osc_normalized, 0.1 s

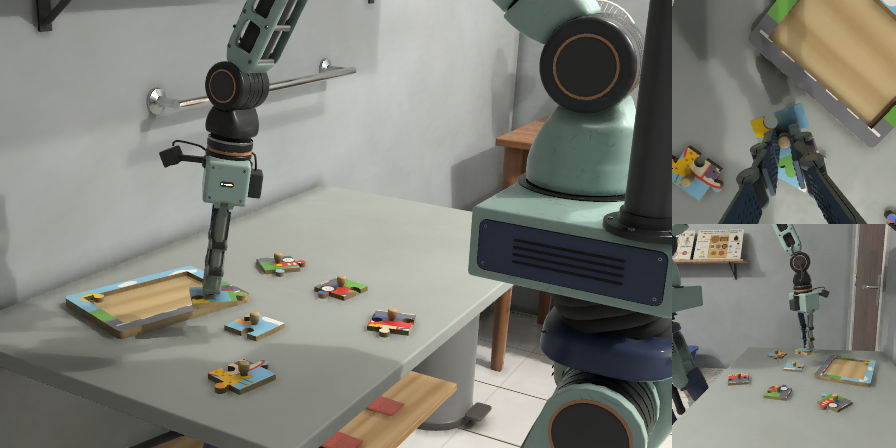R 524 84 835, 10 8 -99, 64 -77 0, 14. Base. Camera -263 1051 1303, 49 -82 -30, -85 -52 3

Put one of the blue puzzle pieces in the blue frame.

[0.145, 0.013, 0.001, -0.004, 0.000, -0.210, 0.89, 0.000, 0.000, 0.000]
